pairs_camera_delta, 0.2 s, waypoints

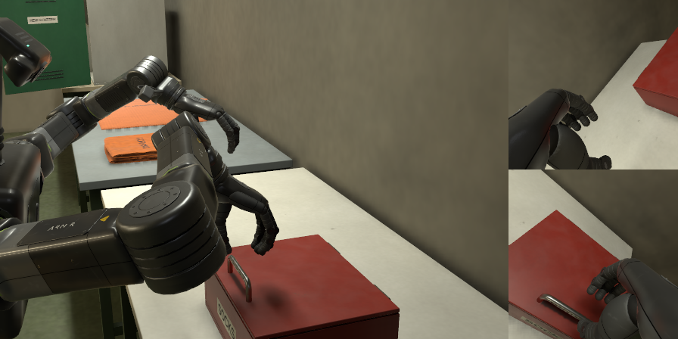R -21 129 1028, -1 96 29, 95 -8 31, 36, tips 15 21 124, 21 72 125, 4 72 126, -12 73 121, -27 75 109. L -85 -42 1336, 26 93 26, -96 22 19, 51, tips 15 -14 124, 21 -80 125, 4 -80 125, -13 -80 122, -28 -83 109. Base. Camera 620, -1 -95 -30

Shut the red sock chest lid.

R: position x=+0 y=-39 z=-13 rotation rx=+0.0 ry=-0.1 rz=+0.1 grip=-1 thumb thumb_x=+0 thumb_y=-1 thumb_z=+0 index index_x=+0 index_y=+0 index_z=+0 middle middle_x=+0 middle_y=-1 middle_z=+0 ring ring_x=+0 ring_y=+0 ring_z=+0 little little_x=-1 little_y=+0 little_z=+0 | L: position x=+0 y=+0 z=+0 rotation rx=-0.1 ry=+0.1 rz=-0.1 grip=-1 thumb thumb_x=+0 thumb_y=+0 thumb_z=+0 index index_x=+0 index_y=+1 index_z=+0 middle middle_x=+0 middle_y=+0 middle_z=+0 ring ring_x=+0 ring_y=+1 ring_z=+0 little little_x=+0 little_y=+0 little_z=+0 | base forward=+0 left=+1 turn_left=+0.0
